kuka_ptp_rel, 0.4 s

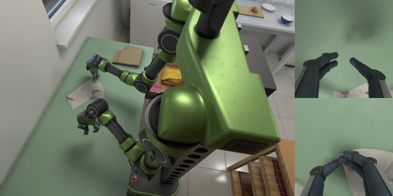R joints 18 11 84 -20 -54 -150, 579 -422 175, 6 -5 -100, -74 67 -8, 0, tips 0 -4 141, 12 7 144, -12 6 144. L joints -35 -2 116 -28 -84 -138, 441 35 264, 0 0 -100, 98 20 0, 28, tips 0 23 146, 12 -22 146, -12 -22 146. Torso joints 657. Base. Camera 153 415 1190, 0 -58 -82, -99 -14 9

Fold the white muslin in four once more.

R: PTP_REL {A1 2.07, A2 2.79, A3 -4.01, A4 -0.58, A5 1.31, A6 0.86}
L: PTP_REL {A1 -5.29, A2 7.21, A3 -8.91, A4 -1.04, A5 0.67, A6 2.51}
L: GRIP(27.9)
